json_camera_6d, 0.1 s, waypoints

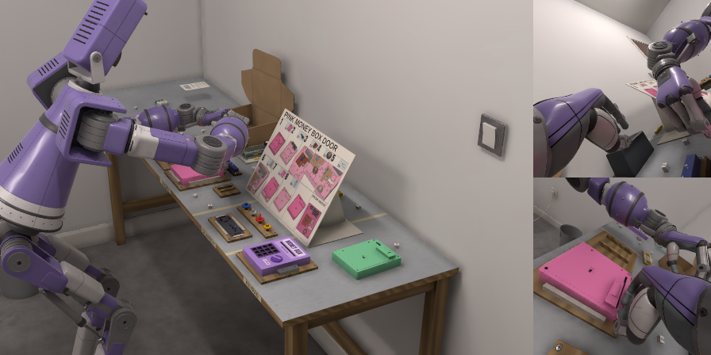R -154 -34 2543, 1 90 44, -42 -39 82, 1, tips 17 35 106, 18 58 108, 6 43 74, -10 40 66. L -106 -154 2617, 72 69 -10, -50 62 61, 11, tips 15 -34 125, 21 -60 125, 1 -61 127, -13 -60 122. Base. Camera 1122, 0 -90 -44
{"right": {"position": [-0.154, -0.034, 2.543], "rotation": [-0.907, 0.188, -0.376, -0.420, -0.394, 0.818], "gripper": 0.001, "thumb": [0.017, 0.035, 0.106], "index": [0.018, 0.058, 0.108], "middle": [0.006, 0.043, 0.074], "ring": [-0.010, 0.040, 0.066]}, "left": {"position": [-0.106, -0.154, 2.617], "rotation": [-0.482, 0.385, -0.787, -0.500, 0.617, 0.608], "gripper": 0.011, "thumb": [0.015, -0.034, 0.125], "index": [0.021, -0.060, 0.125], "middle": [0.001, -0.061, 0.127], "ring": [-0.013, -0.060, 0.122]}, "base": [0.000, 0.000, 0.000]}

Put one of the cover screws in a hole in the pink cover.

{"right": {"position": [-0.156, -0.030, 2.545], "rotation": [-0.908, 0.186, -0.376, -0.420, -0.408, 0.811], "gripper": 0.001, "thumb": [0.017, 0.035, 0.106], "index": [0.018, 0.058, 0.107], "middle": [0.007, 0.044, 0.073], "ring": [-0.010, 0.040, 0.065]}, "left": {"position": [-0.106, -0.154, 2.617], "rotation": [-0.474, 0.392, -0.788, -0.501, 0.616, 0.608], "gripper": 0.013, "thumb": [0.015, -0.034, 0.125], "index": [0.021, -0.060, 0.125], "middle": [0.001, -0.061, 0.127], "ring": [-0.012, -0.060, 0.122]}, "base": [0.000, 0.000, 0.000]}
